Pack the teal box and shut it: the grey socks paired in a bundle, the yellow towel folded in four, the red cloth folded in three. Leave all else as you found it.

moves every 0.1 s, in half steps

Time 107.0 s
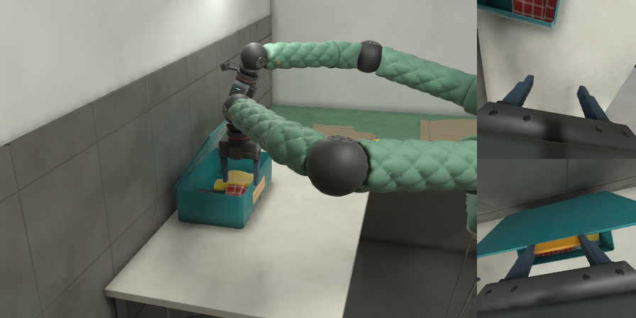C522 R491639684466593511529500596080e619601743 L496663604500600500595500470081e547602487

R572572480494502484500
R565580481494500484500
R558590485494500484500
R548594488494502484500
R535594491495500485500e487552498
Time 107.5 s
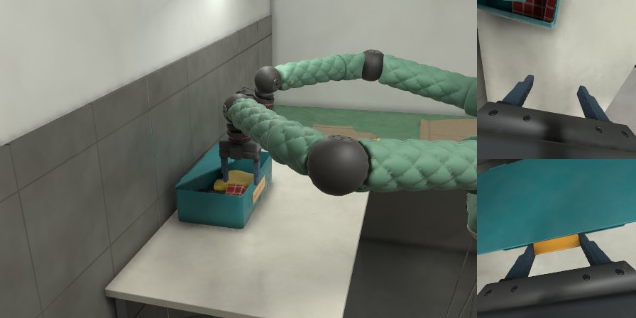C522 R508661679479598507529500596080e623611749 L496663604500600500595500470081e547602488

R526592494495500485500e488550495
R517582496497500487500
R512574498497500490500
R506556500496500493500
R503542500498500494500
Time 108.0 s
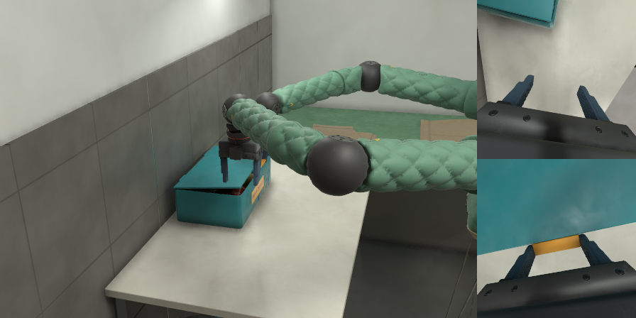C522 R513682677489599503529500596080e622622750 L496663604500600500595500470081e547602488

R501530502
R501522502
R500522503500500497500
R500524503499500496500
R498520501
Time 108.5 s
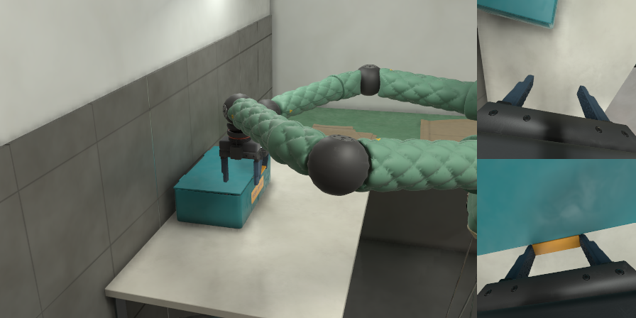C522 R513688677490599503529500596080e621625749 L496663604500600500595500470081e547602488

hold
hold
hold
R500508503499500498510
R500504503499500498522
R500502503
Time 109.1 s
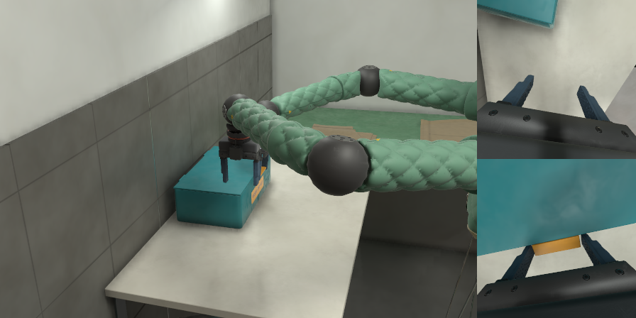C522 R513689677492600503529500596098e621625749 L496664604500600500595500470081e547602488

R501494502
R509468498499500496500
R519444497498500491500
R534424505497500490500
R548416522497500490500
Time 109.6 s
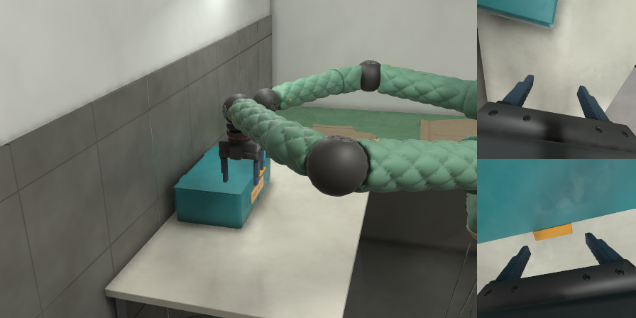C522 R518676678498600501529500596102e622620750 L496663604500600500595500470081e547602487

R560428546
R570440564
R574450571e564480553
R574450571
R574450571
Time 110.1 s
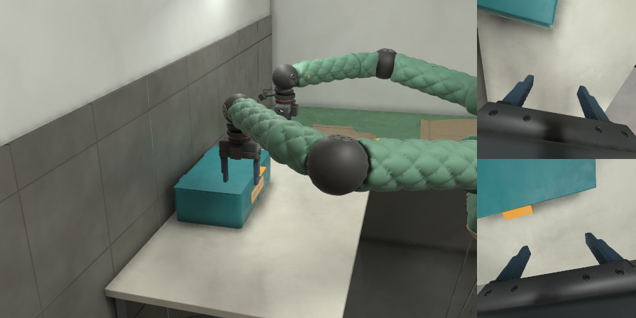C522 R536661696499600500529500596102e640613765 L496663604500600500595500470081e547602487

R569456565
R554464551
R540472537
R520484520
hold
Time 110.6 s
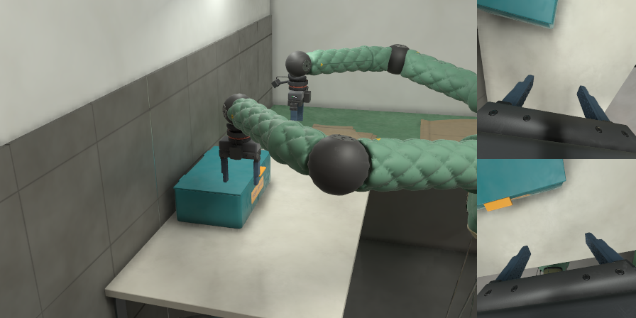C522 R547654706499600500529500596102e654610773 L496663604500600500595500470081e547602487

R503500500
hold
hold
hold
R503496500
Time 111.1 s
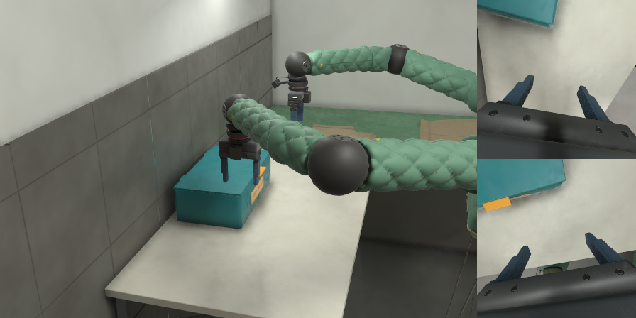C522 R547655706500600500529500596102e654610773 L496663604500600500595500470081e547602487

hold
hold
hold
hold
hold
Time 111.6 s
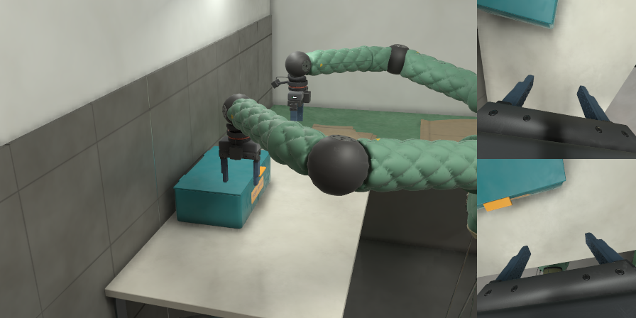C522 R547655706500600500529500596102e654610773 L496663604500600500595500470081e547602487

done
